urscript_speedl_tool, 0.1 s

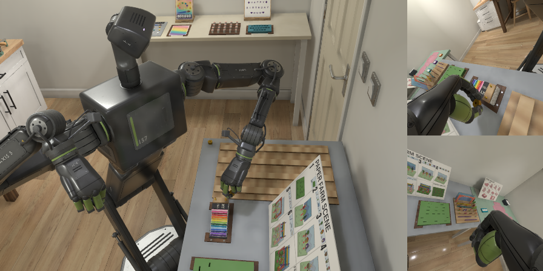R -294 649 565, 0 100 0, 69 0 -72, 0, tips 21 44 80, 18 46 124, 6 44 74, -10 40 66, -22 38 60. L 28 973 884, 1 100 0, 66 -1 75, 12, tips 16 -32 124, 24 -56 124, 6 -61 125, -11 -43 56, -22 -42 51. Base. Camera 1069, -5 63 78, 100 7 0

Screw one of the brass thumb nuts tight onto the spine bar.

speedl(in_tool([-0.006, 0.004, 0.003, 0.00, 0.00, 0.00]), a=5) # right
rq_move(255) # right
set_thumb([0.000, 0.000, 0.000]) # right
set_index([0.000, 0.000, 0.000]) # right
set_middle([0.000, 0.000, 0.000]) # right
set_ring([0.000, 0.000, 0.000]) # right
set_little([0.000, 0.000, 0.000]) # right
speedl(in_tool([-0.002, -0.107, 0.013, 0.02, -0.02, 0.14]), a=5) # left
rq_move(255) # left
set_thumb([0.000, 0.000, 0.000]) # left
set_index([0.000, 0.000, 0.000]) # left
set_middle([0.000, 0.000, 0.000]) # left
set_ring([0.000, 0.000, 0.000]) # left
set_little([0.000, 0.000, 0.000]) # left
set_base([0.000, 0.000, 0.00])
